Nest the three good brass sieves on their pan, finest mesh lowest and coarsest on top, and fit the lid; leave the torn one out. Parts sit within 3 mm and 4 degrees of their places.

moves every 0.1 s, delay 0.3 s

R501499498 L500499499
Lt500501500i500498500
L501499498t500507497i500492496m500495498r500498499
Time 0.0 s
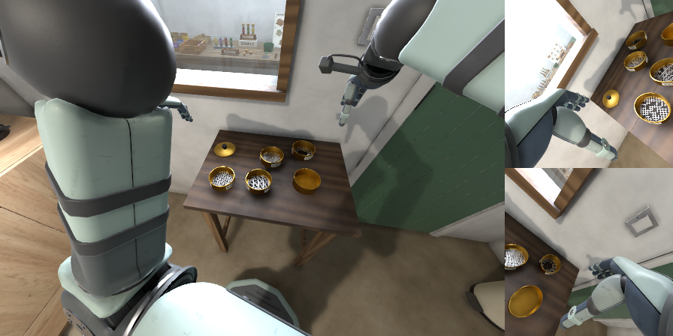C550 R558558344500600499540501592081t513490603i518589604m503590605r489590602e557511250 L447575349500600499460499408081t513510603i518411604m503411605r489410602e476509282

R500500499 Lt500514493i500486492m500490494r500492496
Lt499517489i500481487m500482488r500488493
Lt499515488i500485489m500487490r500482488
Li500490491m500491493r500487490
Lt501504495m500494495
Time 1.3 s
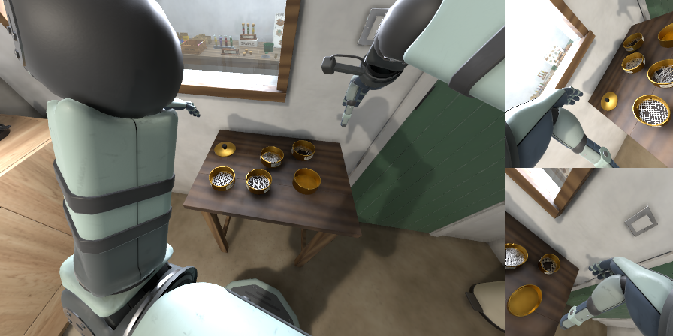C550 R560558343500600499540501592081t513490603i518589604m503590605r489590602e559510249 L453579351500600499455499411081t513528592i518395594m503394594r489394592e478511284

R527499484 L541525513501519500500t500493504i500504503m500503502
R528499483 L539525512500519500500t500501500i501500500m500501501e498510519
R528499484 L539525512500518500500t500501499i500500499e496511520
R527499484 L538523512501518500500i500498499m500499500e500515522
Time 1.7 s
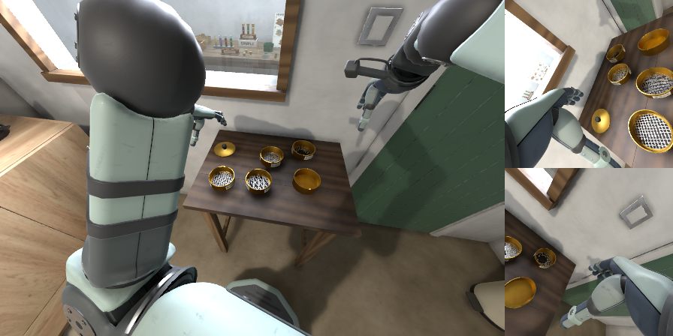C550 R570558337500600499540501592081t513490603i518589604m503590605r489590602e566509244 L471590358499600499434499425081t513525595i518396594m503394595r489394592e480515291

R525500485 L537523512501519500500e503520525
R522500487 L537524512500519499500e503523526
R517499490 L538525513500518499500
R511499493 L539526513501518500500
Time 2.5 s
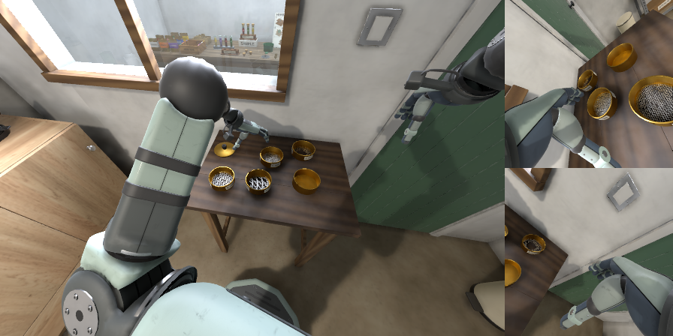C550 R587558328500600499539501592081t513490603i518589604m503590605r489590602e576508234 L504612370499600500404499471081t513526594i518396595m503395596r489394592e481533310

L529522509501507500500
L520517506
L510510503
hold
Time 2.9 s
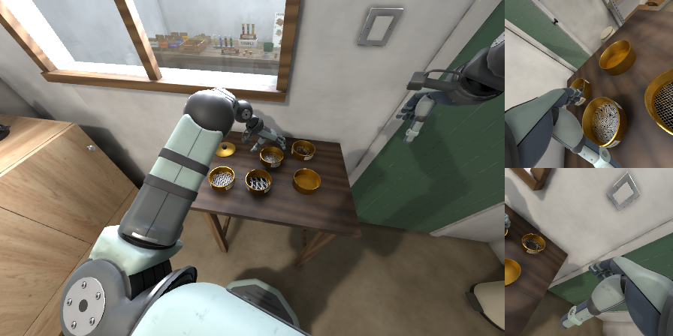C550 R587558328500600499539501592081t513490603i518589604m503590605r489590602e576508234 L519624375499600500401499488081t513526594i518396595m503395596r489394592e481548318

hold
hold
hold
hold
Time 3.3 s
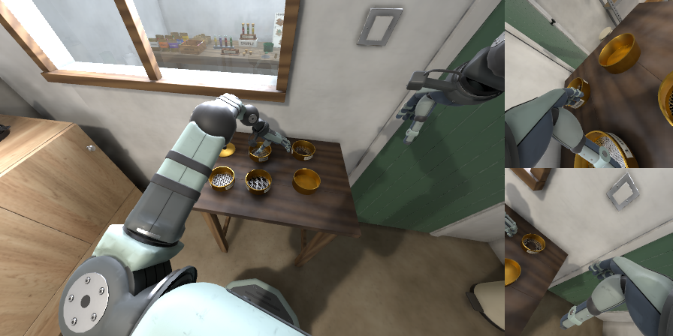C550 R587558328500600499539501592081t513490603i518589604m503590605r489590602e576508234 L522626376500600500401500488081t513526594i518396595m503395596r489394592e481551319

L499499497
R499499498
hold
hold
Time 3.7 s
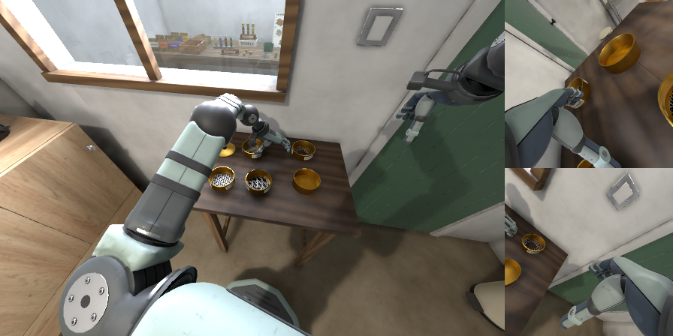C550 R587558328500600499539501592081t513490603i518589604m503590605r489590602e576508234 L521626376500600500401500488081t513526594i518396595m503395596r489394592e482551319

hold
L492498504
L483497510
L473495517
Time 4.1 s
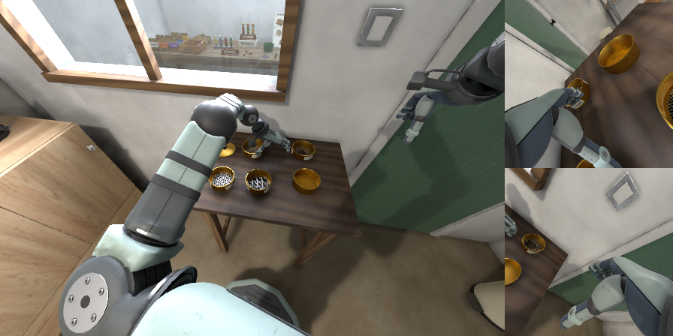C550 R587558328500600499539501592081t513490603i518589604m503590605r489590602e575508234 L521626376500600500401500488081t513526594i518396595m503395596r489394592e482551319

L467494521
L467496521
L470499518500501500500
L478503513
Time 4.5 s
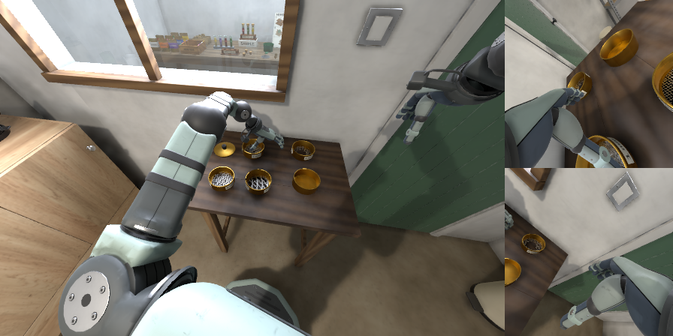C550 R587558328500600499539501592081t513490603i518589604m503590605r489590602e575508234 L511625383500600500401500488081t513526594i518396595m503395596r489394592e472555324

L486505508
L494503502
hold
hold
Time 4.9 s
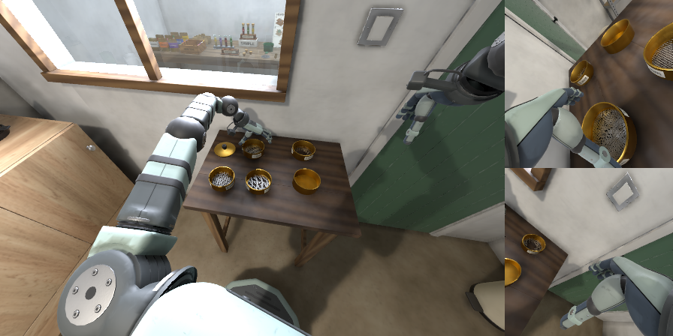C550 R587558328500600499539501592081t513490603i518589604m503590605r489590602e576508234 L502626389500600500401500489081t513526594i518396595m503395596r489394592e460567328

hold
hold
hold
L501499496
hold
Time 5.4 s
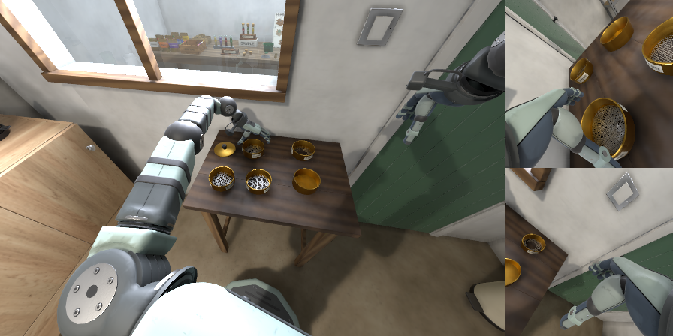C550 R587558328500600499539501592081t513490603i518589604m503590605r489590602e576508234 L501626390500600500401500489081t513526594i518396595m503395596r489394592e459568328

hold
hold
L500508496
L500516495
L500517496
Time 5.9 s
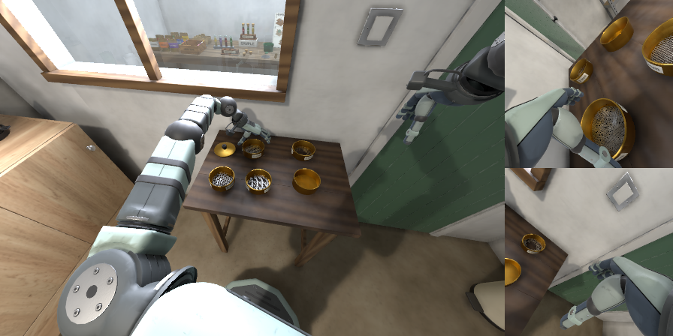C550 R587558328500600499539501592081t513490603i518589604m503590605r489590602e576508234 L501626389500600500401500489081t513526594i518396595m503395596r489394592e460567328

L500512497
L499505498
hold
hold
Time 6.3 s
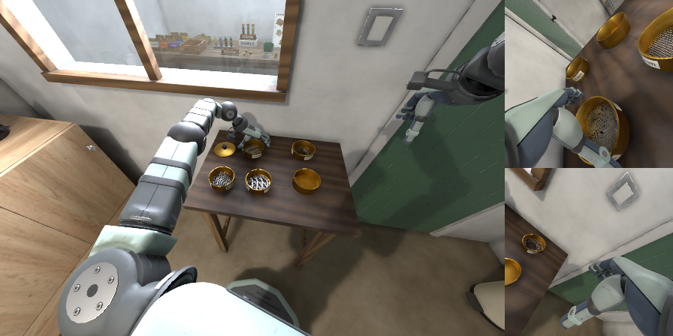C550 R587558328500600499539501592081t513490603i518589604m503590605r489590602e576508234 L502632389500600500401500489081t513526594i518396595m503395596r489394592e461570328

L500499497
hold
L500500497i500503502m500502501r500502502
L499503497t500497502i500506504m500506504r500506504
L497506497i500506504r500506504
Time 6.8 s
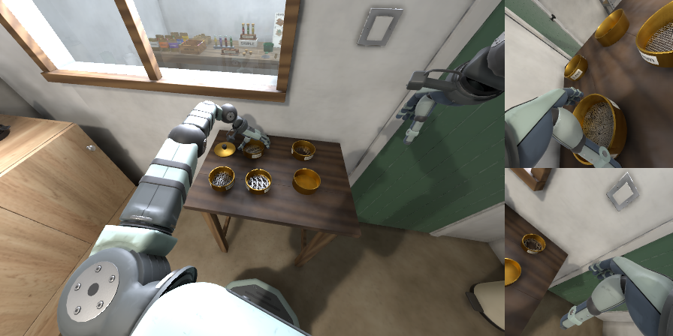C550 R587558328500600499539501592081t513490603i518589604m503590605r489590602e576508234 L501633389500600500401500489081t513526594i518396595m503395596r489394592e460570328

L497504498i500506503m500505503r500506504
Lt500500501i500505503m500505503r500505503
Lt499503498i500501500m500505503r500505503
Li500499499m500505503r500505503
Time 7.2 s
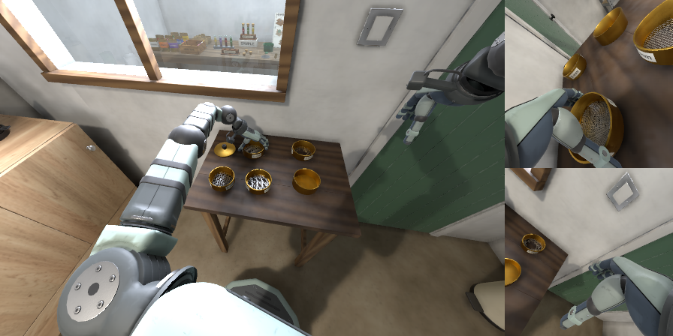C550 R587558328500600499539501592081t513490603i518589604m503590605r489590602e576508234 L501635389500600500401500489081t513524595i518401598m503401599r489400596e460571328

Li500499499m500505503r500505503
L500498497t500499500i500498499m500501500r500503502
Lt500493505i500503502m500501500
Lt500486508i499507503m500503500r500502501
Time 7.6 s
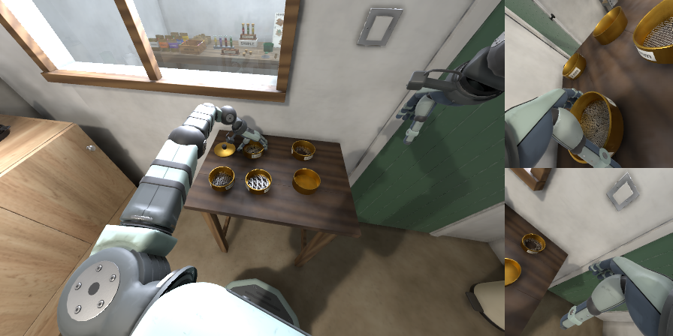C550 R587558328500600499539501592081t513490603i518589604m503590605r489590602e576508234 L501635389500600500401500489081t513527593i518402598m503405603r490406600e460572328

Lt501482509i499511504m500506501r500503501
Lt501487505m500507501r500504501
Lt501486505i500510504m500511503r500506502
Lt500487504i500509504
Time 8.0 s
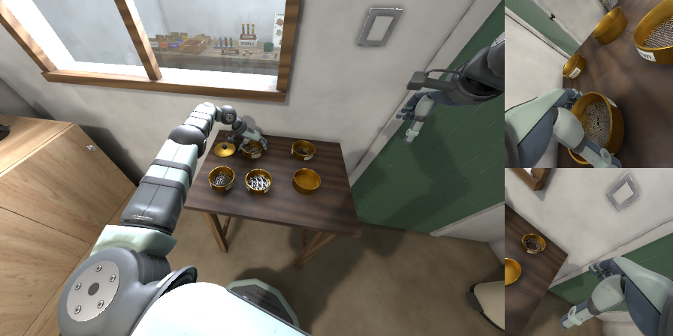C550 R587558328500600499539501592081t513490603i518589604m503590605r489590602e576508234 L501635389500600500401500489081t513519599i518406600m503407603r489408601e460571328

Lt499487504i500510504m500511503r500507502
Lt497488504r501505501
L500500498t496489503i500512504m501511502
hold
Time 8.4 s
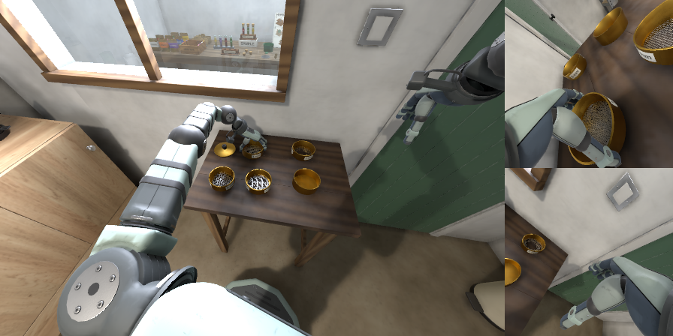C550 R587558328500600499539501592081t513490603i518589604m503590605r489590602e576508234 L501634389500600500401500489081t515516600i518407601m503408604r489410602e460571328

hold
L504494493500502500500
L511487487500504500500t495490502r501506502e512481497
L523481478501509499500e519473495
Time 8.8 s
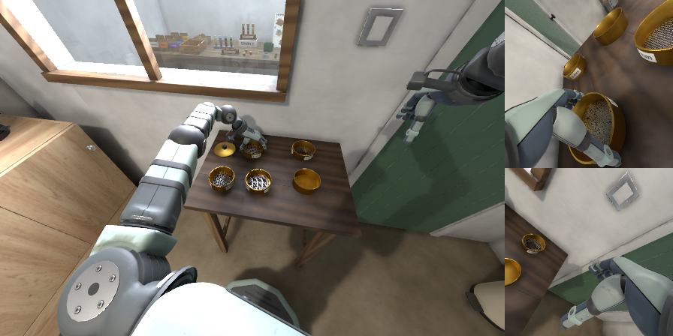C550 R587558328500600499539501592081t513490603i518589604m503590605r489590602e576508234 L501634389500600500401500489081t514516601i518407601m503408605r489410602e460571328

L531479469501513500500e524472493
L535481465500516500500e523479492
R501500498 L536484465500517500500e519484493
L535487467500518500500e516491494
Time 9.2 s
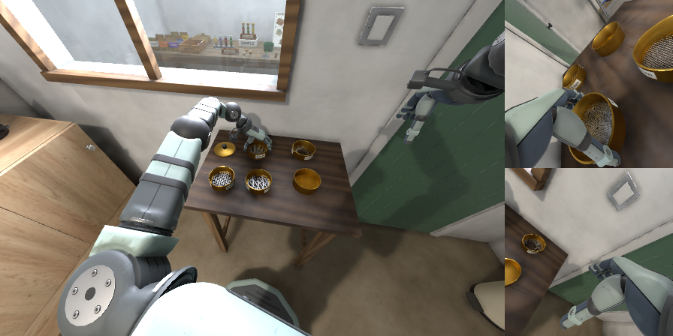C550 R587558328500600499539501592081t513490603i518589604m503590605r489590602e576508234 L509628382500600500400500501081t513515601i518407601m503408605r490410602e468560326

L534487468500518500500e514496495
L534488468500518500500e514501496
L534489467500518500500e515502495
L536490466500518500500e515504496
